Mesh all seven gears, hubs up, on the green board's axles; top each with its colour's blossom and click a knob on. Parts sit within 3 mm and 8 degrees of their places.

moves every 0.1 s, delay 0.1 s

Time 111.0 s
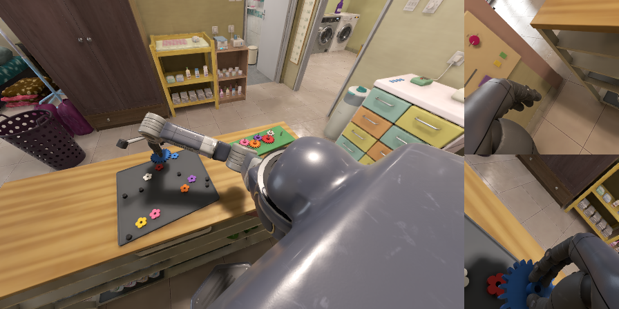C548 R419626363499600500443499582013t515531624i524557625m506560625r490543556l478541551e507601333 L375635196500600500598500482096t515512623i521394624m504394625r487393622l472396602e458634188 E450548

R552500518500506499500e535511496
R551499518500506500500e534511494
R551500518500507500500e532510491
R552500518500507499500e530509490
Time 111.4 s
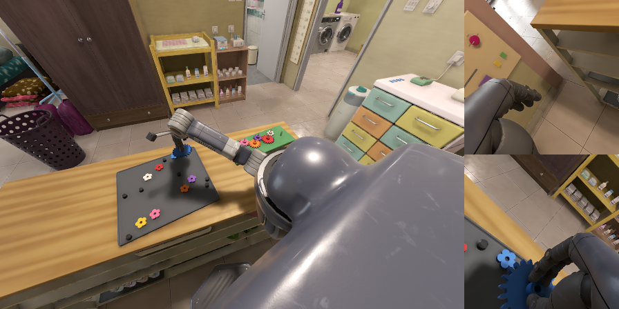C548 R442626372499600500451499587013t515531624i524557625m506560625r490543556l478541551e523607331 L375635195500600499598500482096t515512623i521394624m504394625r487393622l472396602e458634188 E450548

R552499518500506499500e529508489
R551499518500506500500e528507488
R551499518500507500500e526505488
R551499518500507500500
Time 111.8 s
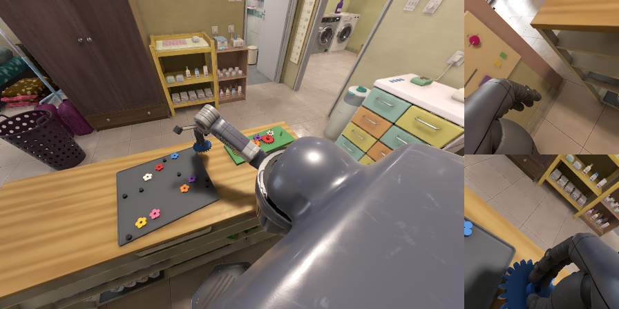C548 R464626380499600500460499592013t515531624i524557625m506560625r490543556l478541551e536611325 L375635196500600499598500482096t515512623i521394624m504394625r487393622l472396602e458634188 E450548

R552499518500507499500
R552499518500506499500
R551499518500506500500
R551499518500507500500e519499491
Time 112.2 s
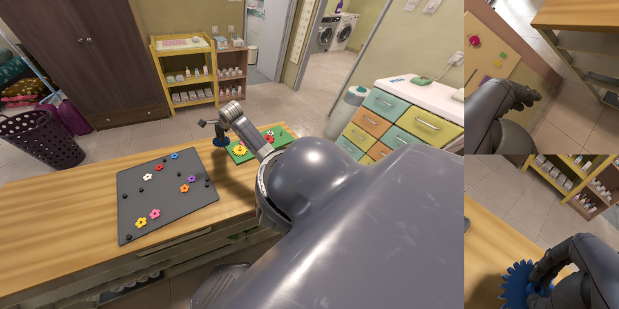C548 R487626388500600500469500595013t515531624i524557625m506560625r490543556l478541551e546613319 L374635196500600499598500482096t515512623i521394624m504394625r487393622l472396602e458634188 E450548

R551499518500507499500e519497492
R551499518500507500500e516496493
R552499518500507500500e515496494
R552499518500506500500e514495495
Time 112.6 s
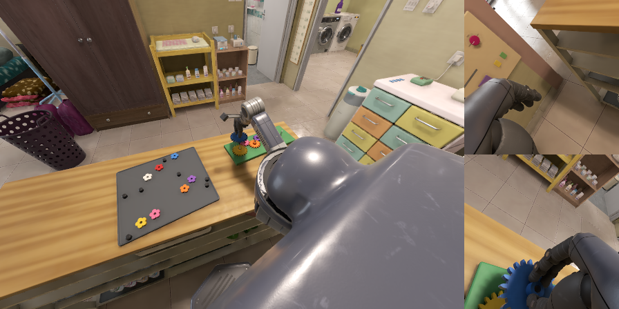C548 R509626397500600500480500598013t515531624i524557625m506560625r490543556l478541551e554613315 L374635196500600499598500482096t515512623i521394624m504394625r487393622l472396602e457634189 E450548

R551499518500506500500e513494497
R551499518501507499500e512493499
R551499517501507499500e512492500
R551498517500507500500e512490502
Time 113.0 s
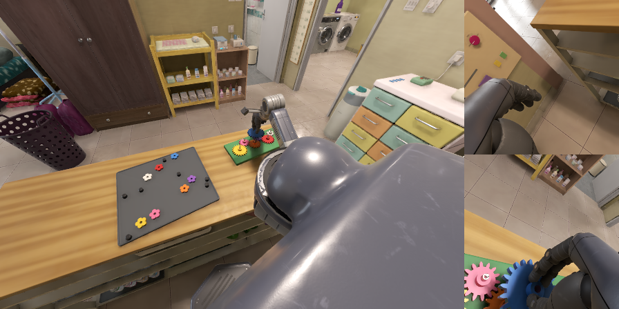C548 R532626405500600500489500599013t515531624i524557625m506560625r490543556l478541551e559610314 L374635196500600499598500482096t515512623i521394624m504394625r487393622l472396602e457634188 E450548

R551498517500507500500t503511497e511488504
R551499517501506500500e510487505
R551499518501506500500e509485506
R548502516500506500500
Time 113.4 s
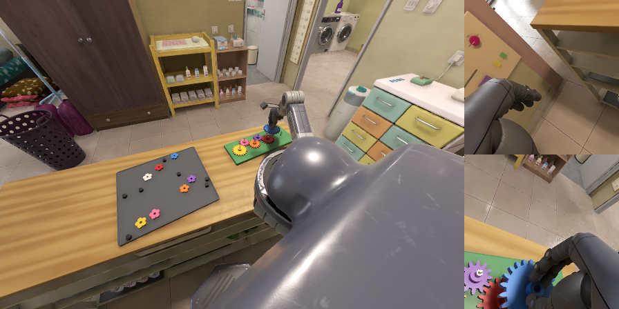C548 R554626413500600500499500600013t516531624i524557625m506560625r490543556l478541551e564605315 L374635196500600499598500482096t515512623i521394624m504394625r487393622l472396602e457634188 E450548

R542505514500506499500
R526509508501504499500
R510510503
R502507500
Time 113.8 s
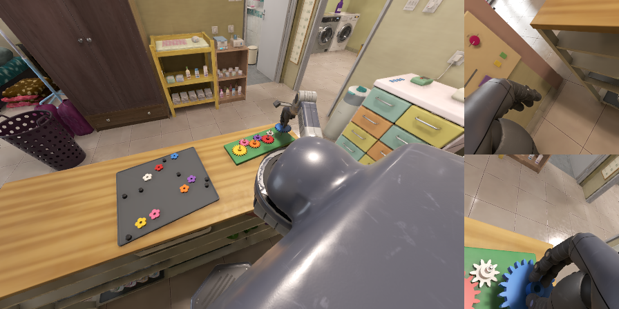C548 R569630418500600500506500600013t516531624i524557625m506560625r490543556l478541551e566600318 L374635196500600499598500482096t515512623i521394624m504394625r487393622l472396602e457634188 E450548

hold
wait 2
R500499498
Rt501512497i499495499
R499500498
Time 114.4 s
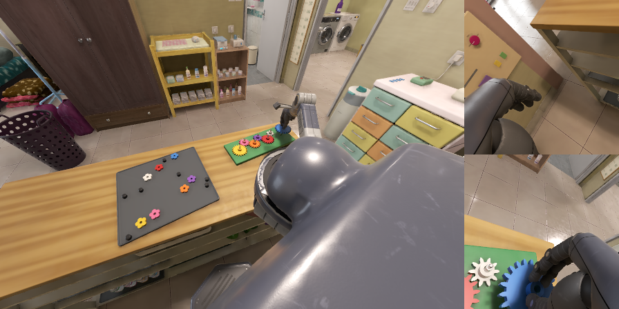C548 R569631419500600500506500600013t516531624i524557625m506560625r490543556l478541551e566601318 L374635196500600499598500482096t515512623i521394624m504394625r487393622l472396602e457634188 E450548

R498500498500501500500
R498501498
R498501499500501500500t500507498i499496499m499496499
R499502499
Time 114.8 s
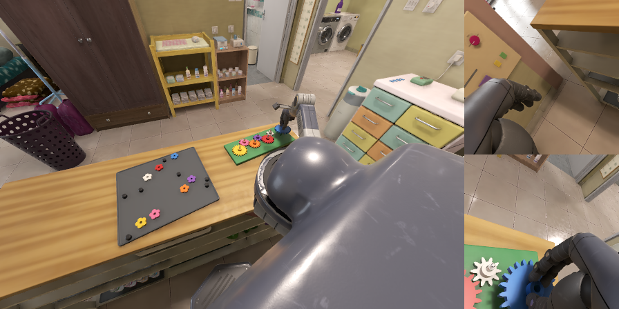C548 R569632418500600500507500600012t516532624i525558626m506560625r490543556l478541551e566601317 L374635196500600499598500482096t515512623i521394624m504394625r487393622l472396602e457634188 E450548

R500503498
R500504498m500496498
R500504499
R500504499
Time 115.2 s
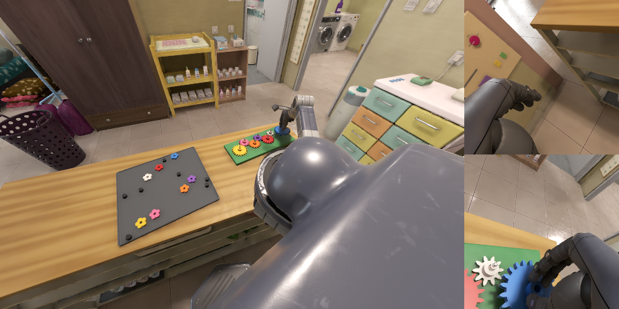C548 R569633418500600500507500600013t516531624i525558626m506560625r490543556l478541551e565602317 L374635196500600499598500482096t515512623i521394624m504394625r487393622l472396602e457634188 E450548

R500504499
R500504499
R500505498
R500504498
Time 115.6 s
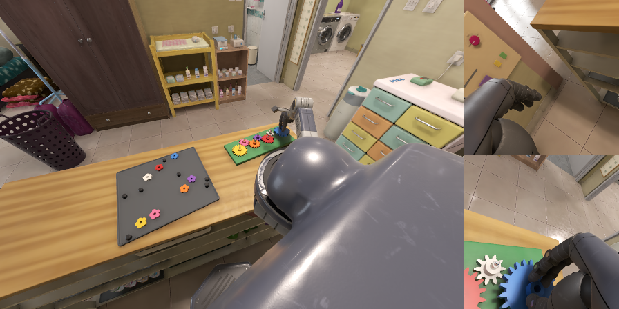C548 R569636419500600500507500600013t516531624i525558626m506560625r490543556l478541551e565603317 L374635196500600499598500482096t515512623i521394624m504394625r487393622l472396602e457634188 E450548

R501503498
R500504498
R500504499
R500504499
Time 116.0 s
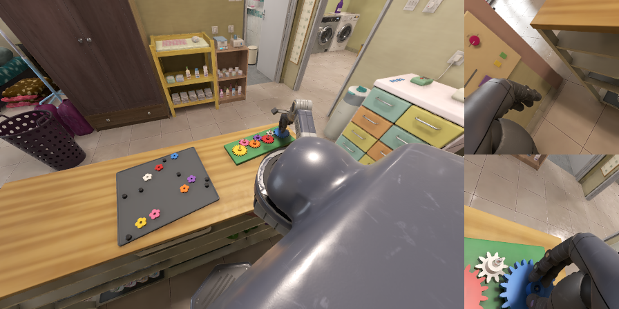C548 R569638418500600500507500600013t515531624i525558626m506560625r490543556l478541551e564604316 L374635196500600499598500482096t515512623i521394624m504394625r487393622l472396602e457634188 E450548

R500504498
R500504498
R500504498
R500504499
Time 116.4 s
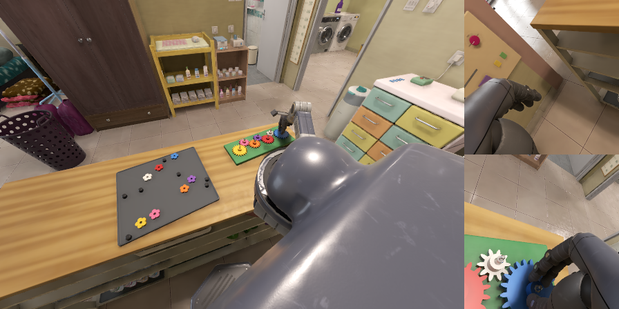C548 R569640418500600500507500600013t515531624i525558626m506560625r490543556l478541551e564604316 L374635196500600499598500482096t515512623i521394624m504394625r487393622l472396602e457634188 E450548

R500504499
hold
hold
hold
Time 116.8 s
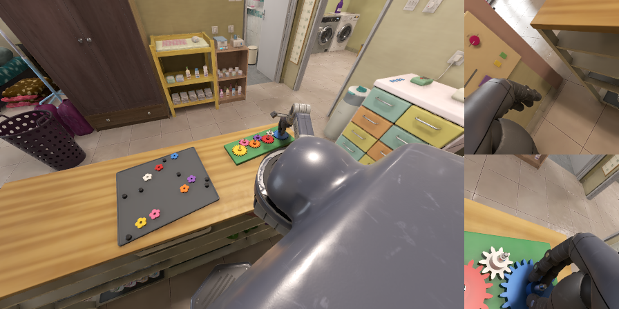C548 R569642418500600500507500600013t515531624i525558626m506560625r490543556l478541551e563605316 L374635196500600499598500482096t515512623i521394624m504394625r487393622l472396602e457634188 E450548

hold
hold
R499498498
R498498497
hold
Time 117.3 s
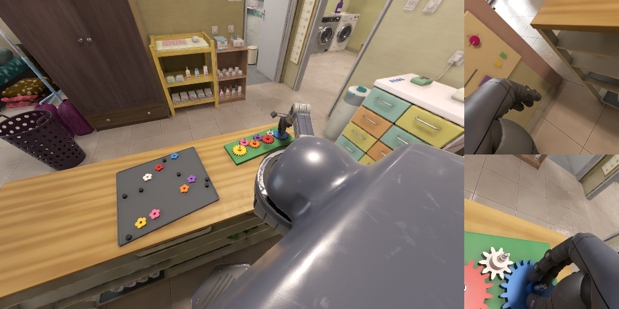C548 R569642418500600500507500600013t515531624i525558626m506561625r490543556l478541551e563605316 L374635196500600499598500482096t515512623i521394624m504394625r487393622l472396602e457634188 E450548

Rt502508498i498495498m500495498
Rt502509498i498494498m500494498
Rt501507498i499496498m500495498
R500498499t500502499i500499499m500498499
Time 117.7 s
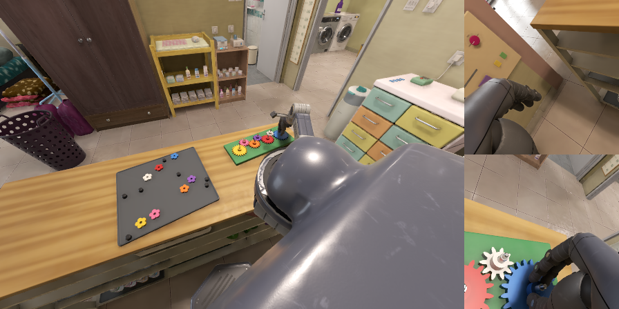C548 R568642418500600500507500600012t515532624i524558626m506561625r490543556l478541551e563605316 L374635196500600499598500482096t515512623i521394624m504394625r487393622l472396602e457634188 E450548

R500497499t500499500i501501500m500501500
Rt500498500i500503501m500503500
R500497499t500497500i500504500m500504500
Rt500496500i500505500m500505500
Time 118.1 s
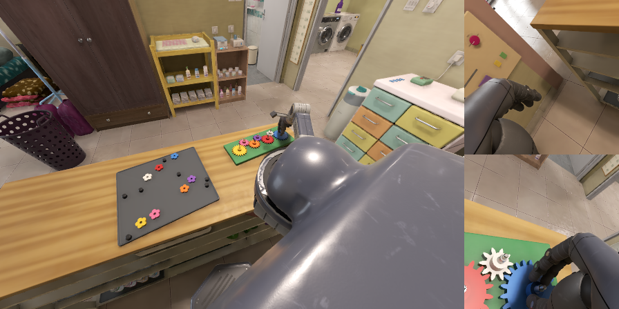C548 R568642418500600500507500600016t515530624i524560626m506563625r490543556l478541551e563605316 L374635196500600499598500482096t515512623i521394624m504394625r487393622l472396602e457634188 E450548

Rt500498500i500507499m500503500r500498504l500499502
Rr500499504l500498505
Ri499503500r500498507l500499504
R500496498t500493500i499508500m500507500
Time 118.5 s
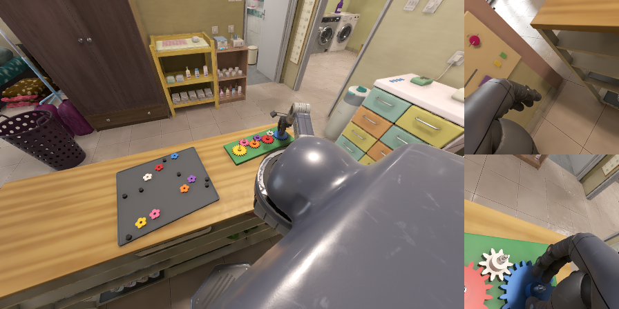C548 R568642418500600500507500600024t515527624i524567625m506566625r490541560l478540554e563605316 L374635196500600499598500482096t515512623i521394624m504394625r487393622l472396602e457634188 E450548

R500491498t500484500i500515500m500516500r500500503l501500502
R499479498t500484500i500515500m500515500r500500502e507493501
R496465496m500510500r500500502
R484464491500499501500r500500502l500500502
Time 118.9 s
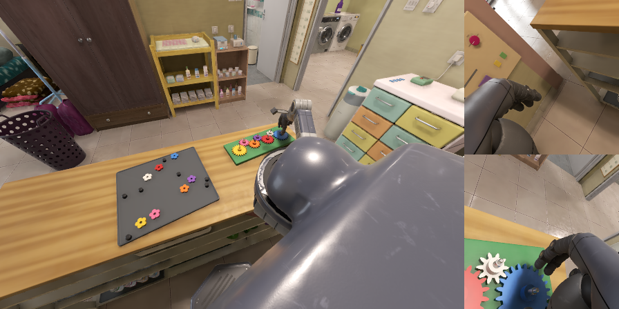C548 R568635418501600500507500600053t515513624i524581626m506581625r490541564l479540557e564604316 L374635196500600499598500482096t515512623i521394624m504394625r487393622l472396602e457634188 E450548

R469474483500496501500r500500502
R458486478500494500500
R453494476500494500500l501500501
R452499475499494500500e493514491
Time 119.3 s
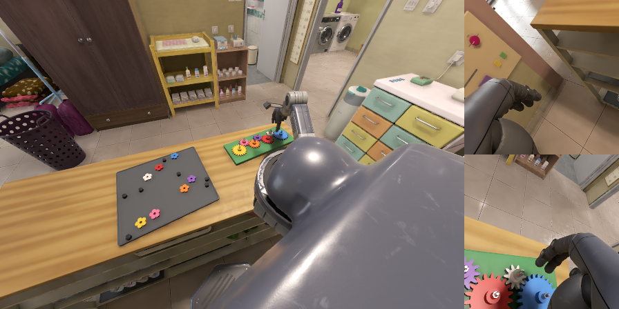C548 R554626411500600501501499600058t515510624i524583626m506583625r490540566l478540559e565605315 L374635196500600499598500482096t515512623i521394624m504394625r487393622l472396602e457634188 E450548

R452500474499494500500e493512492
R453499475500494500500e491512493
R452499475500494501500e489511495
R452499475499495501500e488510497
